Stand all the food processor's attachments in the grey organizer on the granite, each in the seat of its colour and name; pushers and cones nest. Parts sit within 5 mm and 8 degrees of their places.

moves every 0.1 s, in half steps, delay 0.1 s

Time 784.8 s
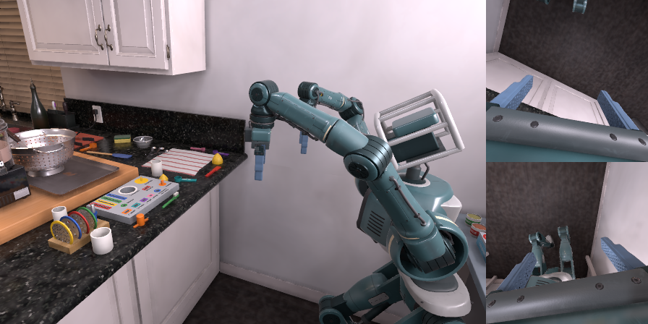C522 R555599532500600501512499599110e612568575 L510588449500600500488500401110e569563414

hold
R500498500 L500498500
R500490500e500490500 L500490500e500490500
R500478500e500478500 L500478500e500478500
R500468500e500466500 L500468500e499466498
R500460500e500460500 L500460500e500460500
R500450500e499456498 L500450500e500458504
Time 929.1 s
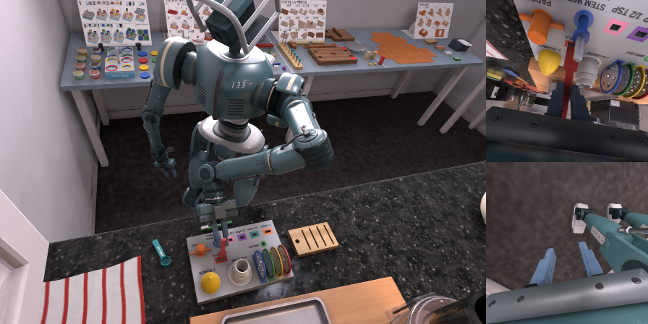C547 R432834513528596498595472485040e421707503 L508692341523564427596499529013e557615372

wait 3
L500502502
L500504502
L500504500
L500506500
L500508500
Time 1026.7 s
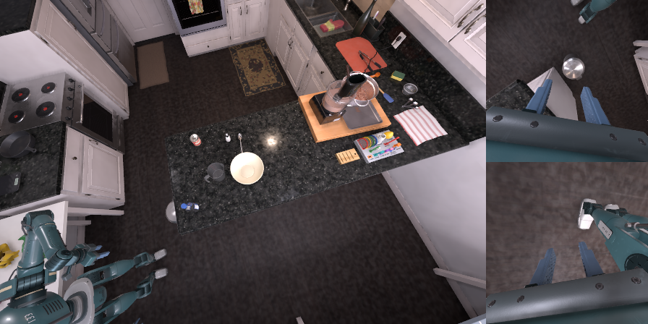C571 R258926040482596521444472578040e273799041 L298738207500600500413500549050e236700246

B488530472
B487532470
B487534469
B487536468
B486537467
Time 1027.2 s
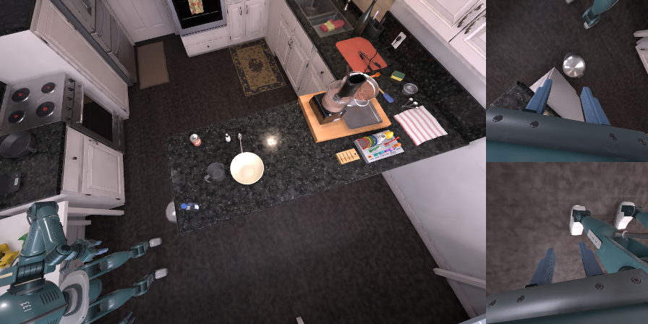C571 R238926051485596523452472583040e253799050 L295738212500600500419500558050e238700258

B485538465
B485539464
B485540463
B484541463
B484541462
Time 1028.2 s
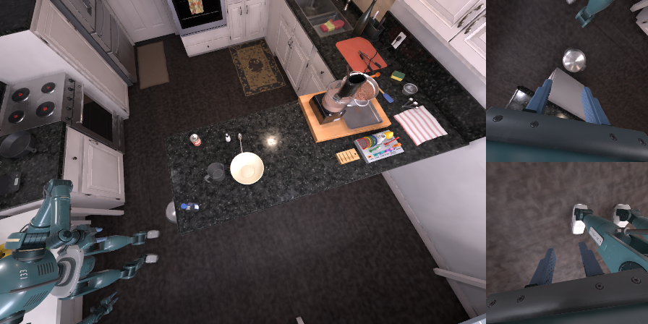C571 R193926087491596526476472593040e207799082 L291738227500600500437500578050e248700286

B485541462
B485540463
B484540464
B485538465
B486538466
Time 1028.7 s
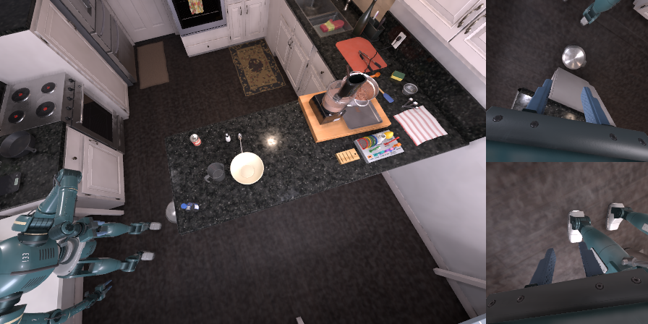C571 R175926109495596527489472595040e187799103 L290738235500600500448500586050e256700299

B486536467
B486535468
B487533470
B488531471
B489529473
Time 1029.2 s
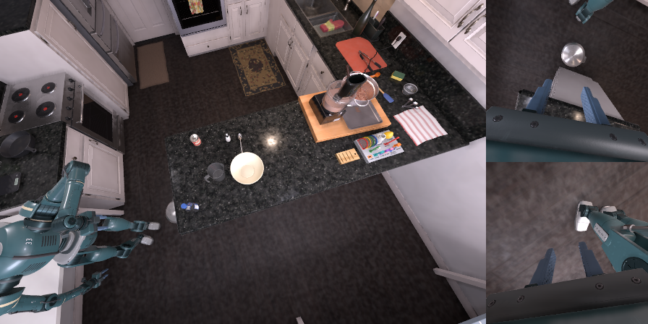C571 R160926133499596528502472596040e170799127 L291738243500600500460500592050e266700312

B489527475
B490525477
B491523479
B492521481
B492519483
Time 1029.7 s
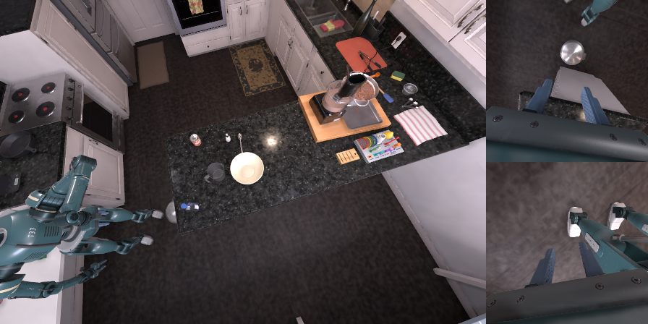C571 R152926150501596528510472596040e162799142 L292738248500600500468500595050e273700318

B493516485
B495513488
B496510490
B497508492
B497506495
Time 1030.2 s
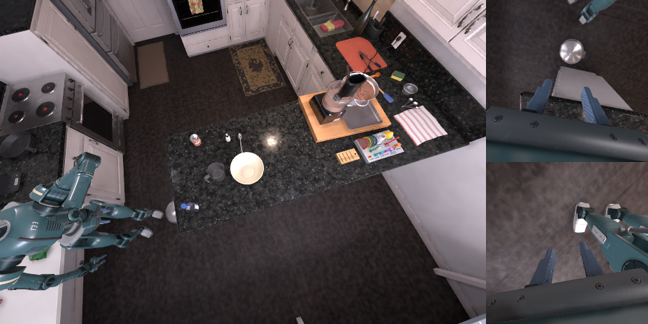C571 R148926159502596528515472595040e158799149 L293738250500600500472500596050e276700321

hold
B499501499
B499501499
B498503498
B497505497
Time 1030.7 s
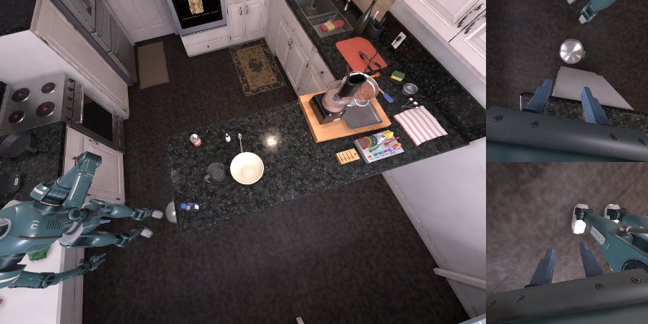C571 R147926161503596528516472595040e157799151 L293738251500600500473500596050e277700322

B495507496
B494509495
B493510495
B492512494
B491513493
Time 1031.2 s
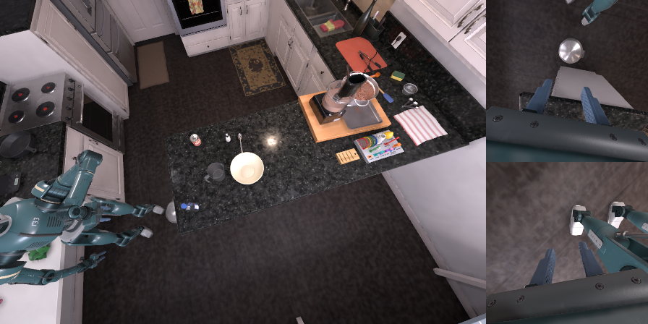C571 R145926166503596528517472595040e155799156 L292738254500600500475500597050e277700325

B490515491
B489516491
B487518490
B486520489
B485521488
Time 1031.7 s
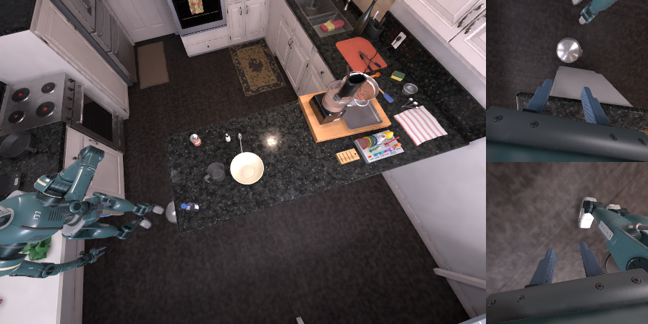C571 R141926177504596528520472594040e151799166 L291738260500600500478500597050e278700332

B485522488
B484524487
B483526486
B482527485
B481527485
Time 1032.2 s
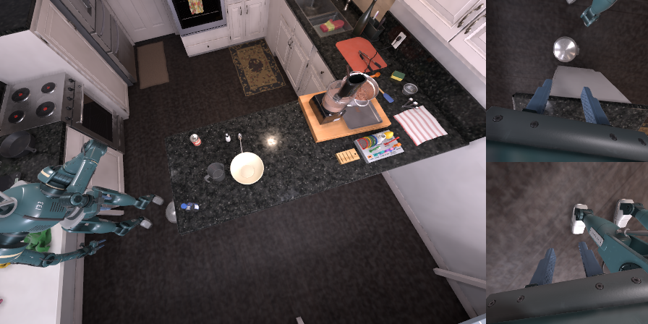C571 R136926193505596527524472593040e145799182 L289738269500600500482500598050e280700341

B480529484
B479530483
B478532482
B478533482
B477534482
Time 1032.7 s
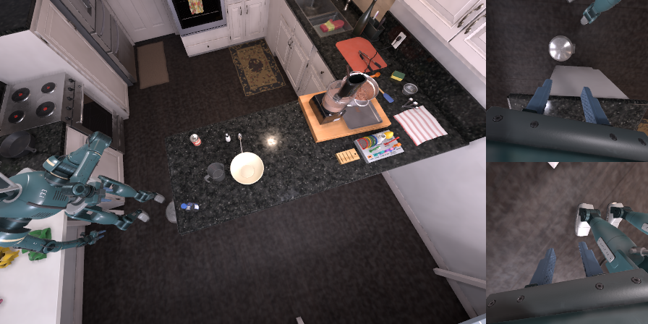C571 R130926215507596527530472591040e138799203 L287738281500600500488500599050e282700354

B476535481
B475536480
B475537479
B475538479
B474538479
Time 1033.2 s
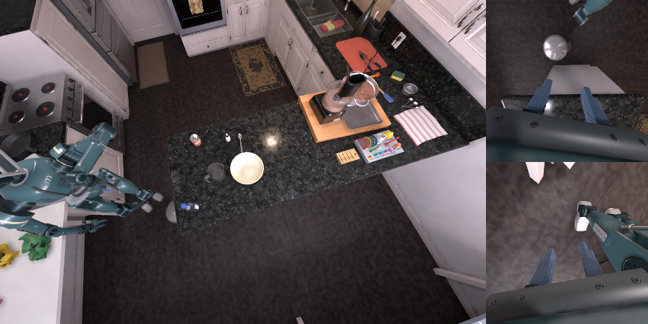C571 R124926241509596526536472589040e132799229 L286738296500600500496500600050e287700368

B474539479
B473540478
B473541478
B472541478
B472541477
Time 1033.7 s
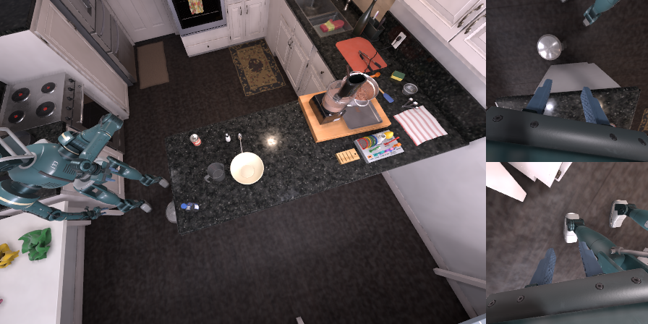C571 R121926270511596526543472586040e128799257 L287738312500600500503500600050e293700384

B472541477
B472542476
B471543477
B471543476
B471543477
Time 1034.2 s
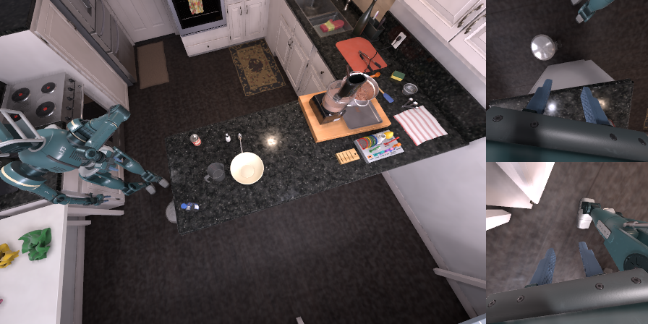C571 R119926301513596525550472582040e125799288 L288738329500600500512500599050e301700401

B471543476
B471543476
B471543476
B471543477
B471543477
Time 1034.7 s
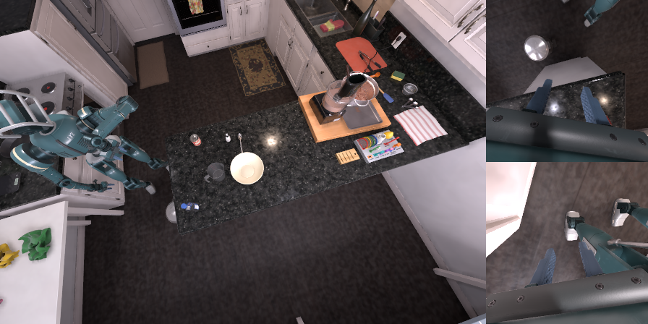C571 R121926337515596523558472577040e126799326 L292738348500600500521500598050e312700420

B471543477
B472542477
B472541477
B473541477
B473541477
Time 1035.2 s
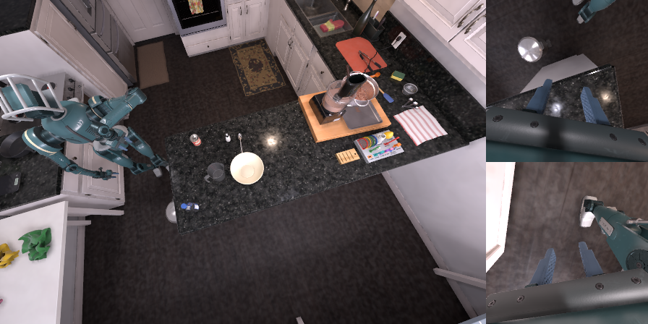C571 R125926365517596522564472572040e128799351 L296738363500600500529500596050e321700432

B473540478
B473539478
B473539479
B474538479
B475537480
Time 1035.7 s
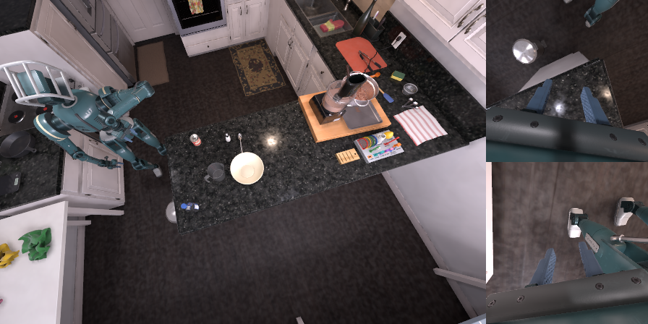C571 R131926394519596521569472566040e133799380 L301738379500600500537500593050e332700445

B476537480
B476536481
B476535481
B477533481
B478532482
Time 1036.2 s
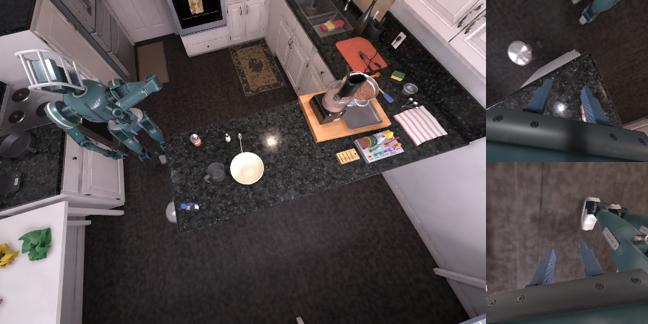C571 R139926420520596519574472561040e140799406 L308738392500600500543500590050e343700456

B479530483
B480530484
B481529484
B481528485
B482525486
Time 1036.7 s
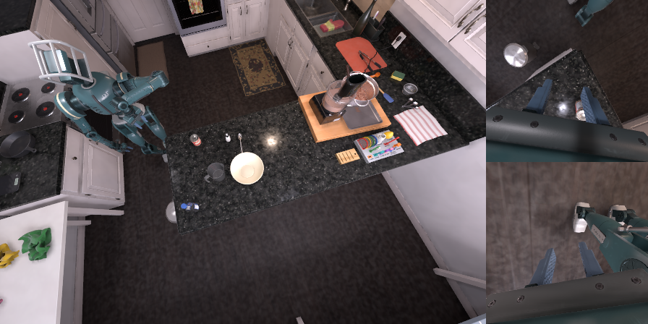C571 R147926442521596518578472556040e148799427 L314738403500600500549500587050e353700465

B483524486
B484523487
B485522488
B486520489
B487519490
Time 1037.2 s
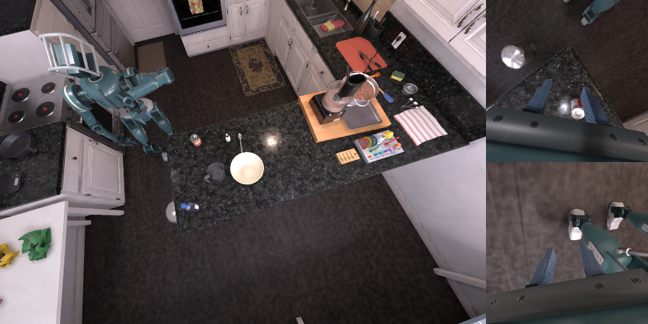C571 R154926458522596517580472553040e154799444 L319738412500600500553500585050e361700471

B488517490
B490516491
B491514492
B491512494
B492511494
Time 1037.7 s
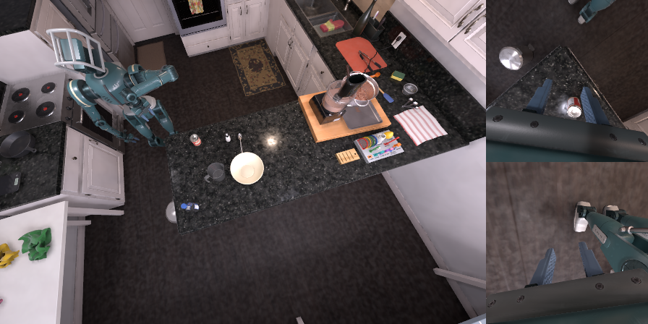C571 R160926470523596516582472550040e159799455 L323738417500600500556500583050e367700475

B494509495
B495507496
B496506497
B497504497
B498502498
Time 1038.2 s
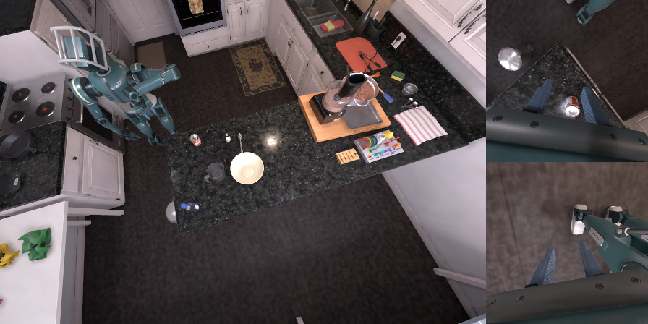C571 R163926475523596516583472548040e162799461 L325738420500600500557500582050e370700477

hold
B499501496
B498502488
B497504480
B495505472
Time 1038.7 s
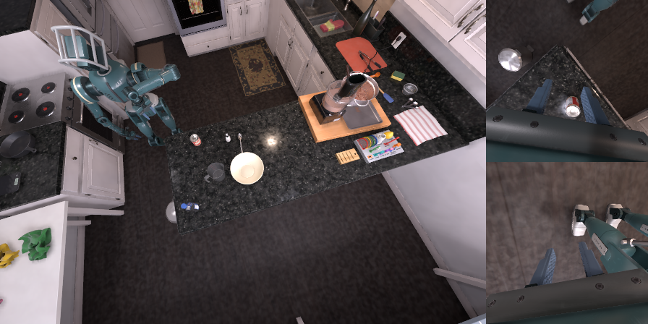C571 R163926479523596515584472546040e162799465 L324738419500600500559500580050e370700475

B493505465
B492506458
B492507452
B491509445
B489510439
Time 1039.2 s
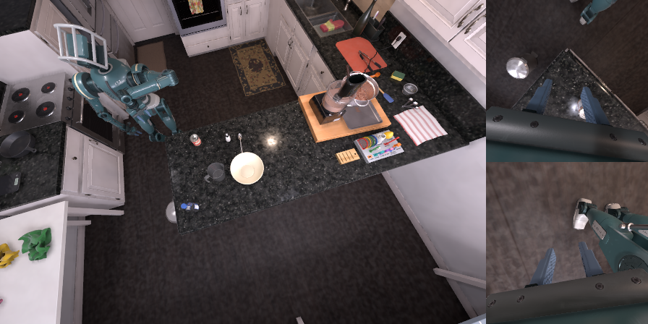C571 R163926493525596512589472535040e160799479 L315738414500600500569500572050e368700463

B488511434
B487511429
B487512425
B487512422
B486513419
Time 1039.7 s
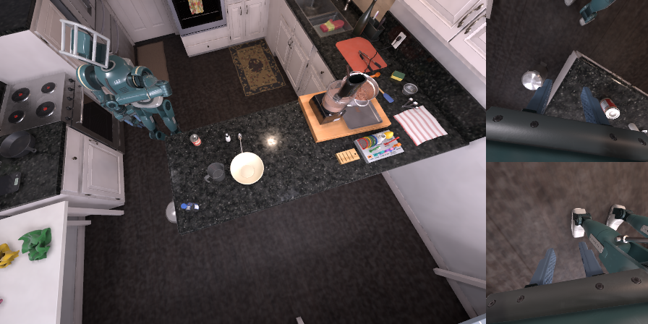C571 R169926520527596505595472512040e162799507 L296738406500600500585500553050e360700441

B486514416
B485514415
B485514414
B485514413
B486514414
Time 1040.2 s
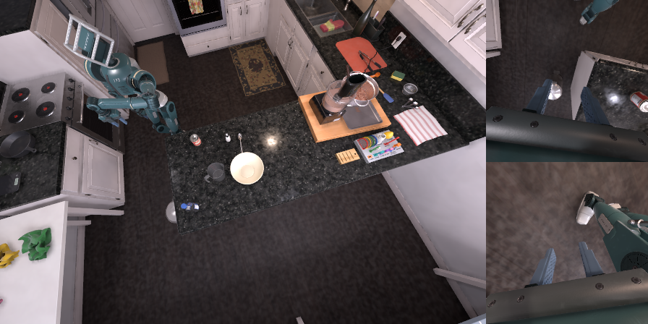C571 R184926550528596497594472482040e174799540 L271738403500600500597500525050e342700417

B486514415
B486513418
B486513420
B486512423
B487511427
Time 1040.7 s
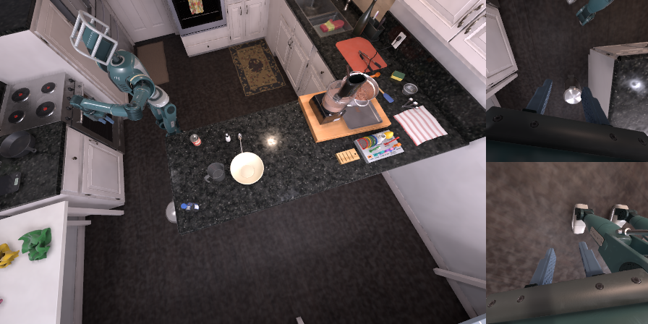C571 R208926575525596489585472455040e195799568 L246738408500600500600500494050e318700400

B488511431
B489510436
B490509442
B491508449
B492507455
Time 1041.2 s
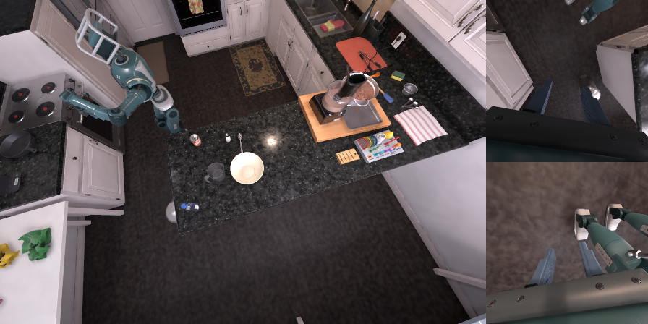C571 R232926588522596483571472435040e218799585 L228738417500600500595500470050e296700392

B493506462
B494505469
B496504476
B497502484
B499501492
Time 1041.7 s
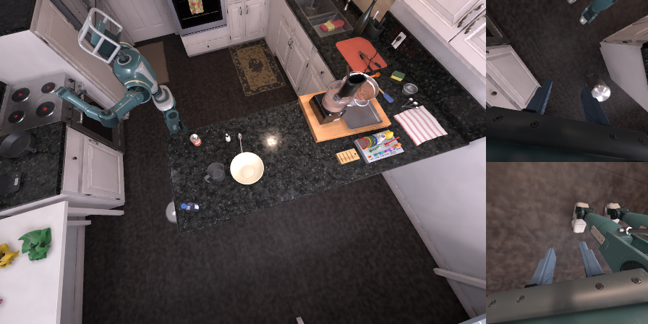C571 R247926593519596480561472426040e233799592 L219738424500600500590500457050e283700389

B498500498
B496501500
B491501500
B486502500
B480503500
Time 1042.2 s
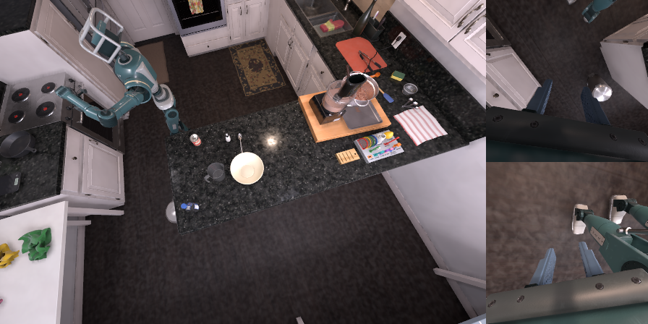C571 R250926594519596480561472426040e236799593 L221738425500600500590500456050e285700390

B476504500
B471505500
B467505501
B463506501
B459506501
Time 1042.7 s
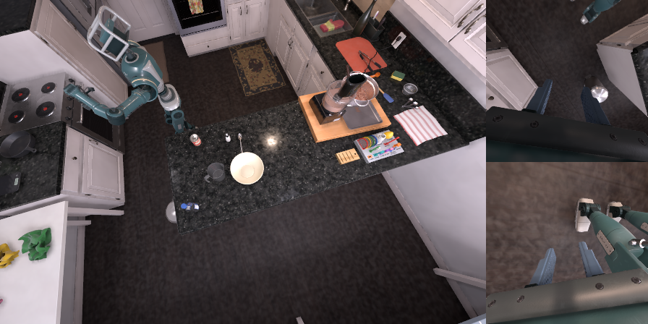C571 R262926597519596480561472426040e248799596 L233738429500600500590500456050e297700394

B454507500
B451507500
B447508500
B444508501
B441509501
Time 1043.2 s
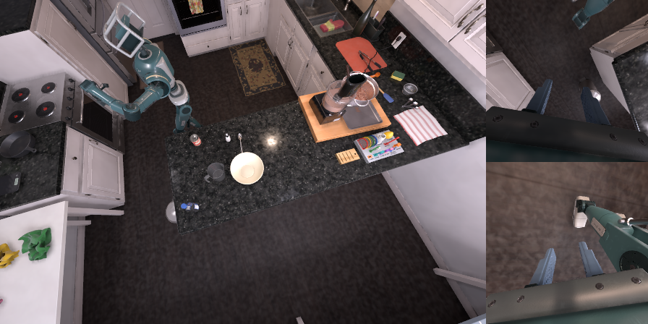C571 R289926605519596480561472426040e277799605 L260738437500600500590500456050e327700403

B438510501
B435510501
B432510501
B430510501
B428511501
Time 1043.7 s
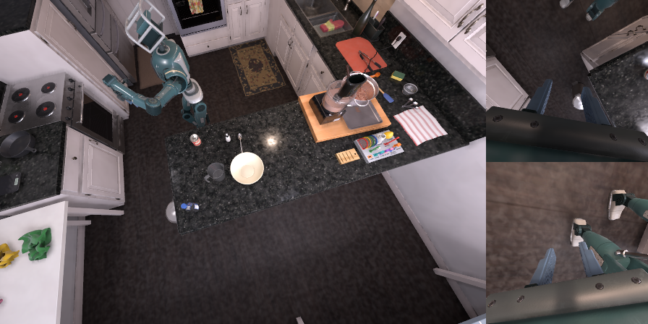C571 R318926614519596480561472426040e303799613 L290738445500600500590500457050e354700411

B427511501
B426512501
B424512501
B424512501
B423511501
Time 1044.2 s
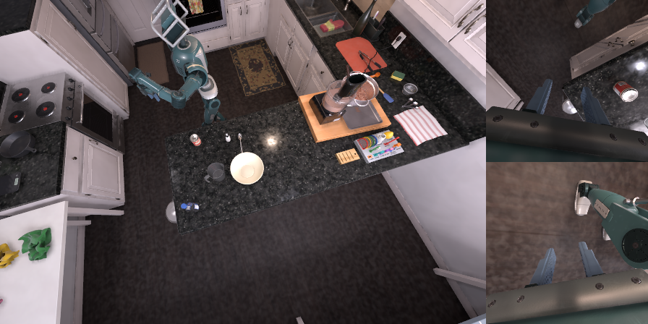C571 R355926625519596480561472426040e341799624 L328738456500600500590500457050e392700422

B424511501
B424511501
B424512500
B425512500
B426511501
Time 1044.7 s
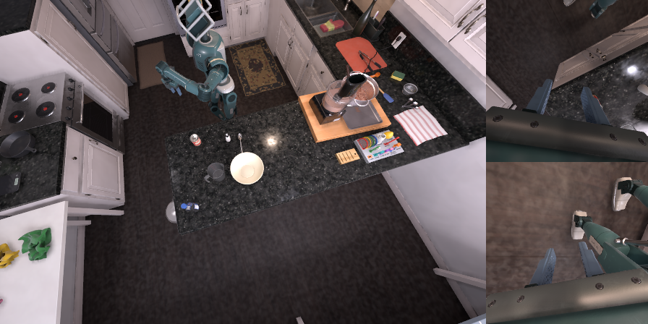C571 R394926638519596480562472426040e380799636 L367738469500600500590500457050e431700434

B428511501
B429511501
B431510501
B434510501
B437510501
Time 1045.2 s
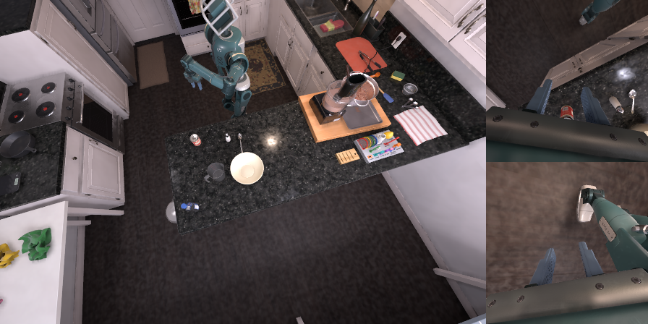C571 R431926649519596480562472427040e416799648 L404738480500600500591500458050e468700446

B439509501
B442508501
B445508500
B449508500
B452508501
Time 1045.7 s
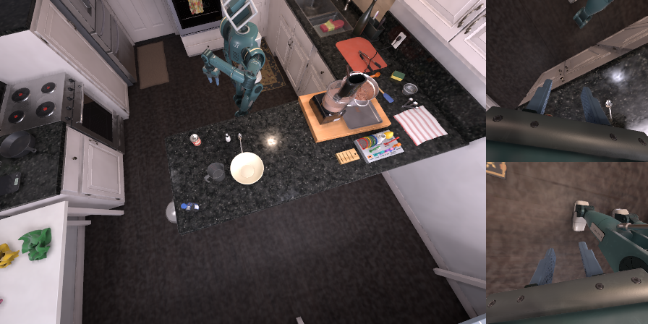C571 R461926659519596480562472427040e446799657 L435738490500600500591500458050e499700455

B456507501
B460506501
B465505500
B470505500
B474504500
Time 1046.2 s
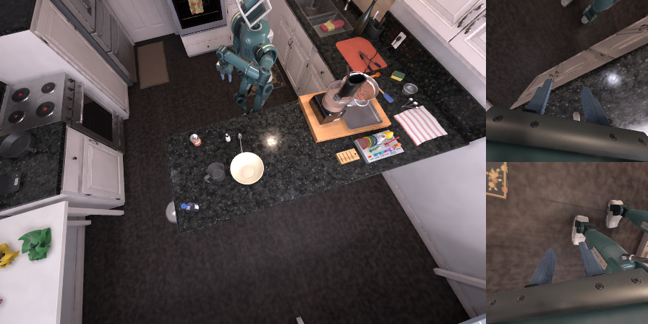C571 R482926665519596480562472427040e468799664 L457738496500600500591500458050e521700462

B478503500
B482502500
B488502500
B493501501
hold
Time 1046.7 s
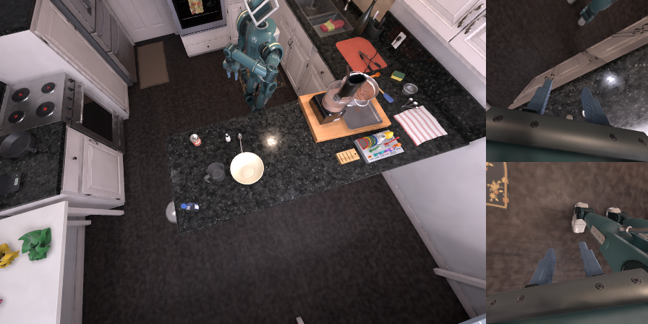C571 R493926669519596480562472427040e478799667 L468738500500600500591500458050e532700466

B499501504
B498502511
B497503519
B495505527
B494506534
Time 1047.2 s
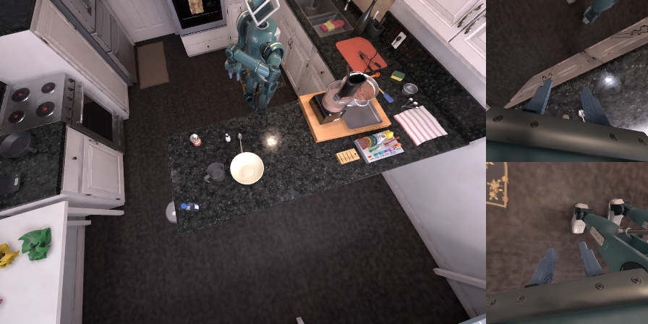C571 R492926667520596481564472429040e478799666 L472738498500600500592500461050e537700466

B493507541
B492507547
B491508554
B490509560
B490511566
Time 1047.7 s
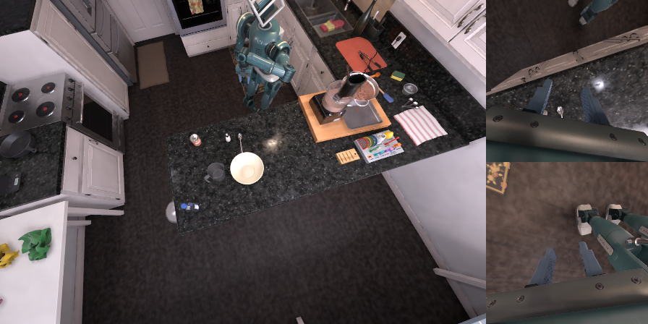C571 R486926659523596484575472440040e472799655 L493738488500600500597500476050e562700467

B489512570
B488512574
B487512578
B486512581
B486513583
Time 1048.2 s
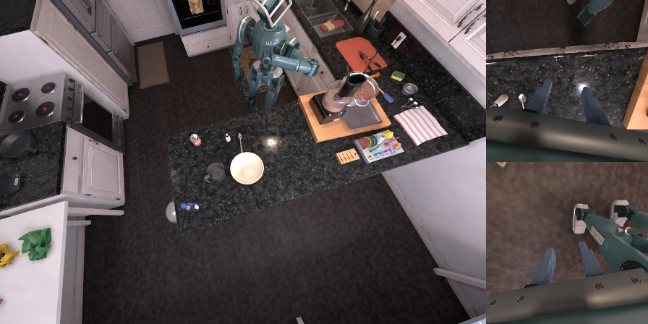C571 R479926644526596491588472461040e467799636 L530738480500600500600500502050e603700478

B486513585
B485513586
B485513586
B486514586
B486513585
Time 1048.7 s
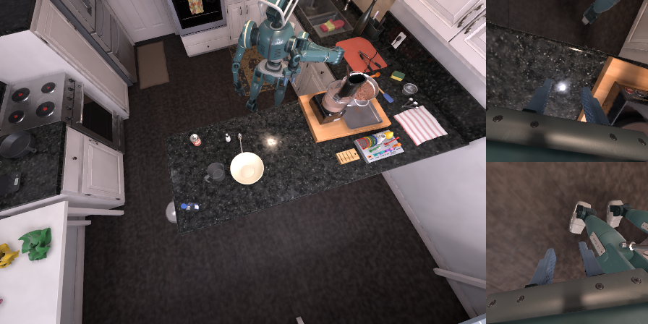C571 R476926624528596499596472490040e467799613 L575738484500600500595500533050e645700504

B486513583
B486512580
B487512577
B488512574
B489511569
